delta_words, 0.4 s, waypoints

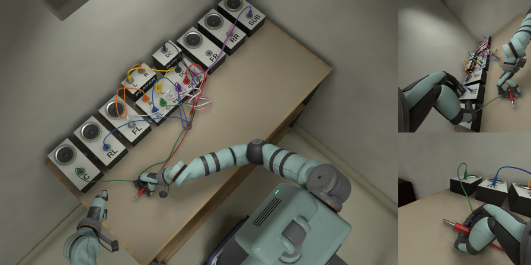R -217 1419 274, -36 79 -49, -81 0 59, 5, tips 14 27 91, 15 52 92, 5 36 62. L -290 1190 189, 1 97 26, -4 26 -96, 12, tips 14 -22 90, 14 -57 91, 5 -37 62. Base. Camera 1421, 0 94 34, 100 0 0

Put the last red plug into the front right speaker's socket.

R right 0 close 5t502510494i503488493m500500498 L right 0 close 1t500500500i500500500m500500500
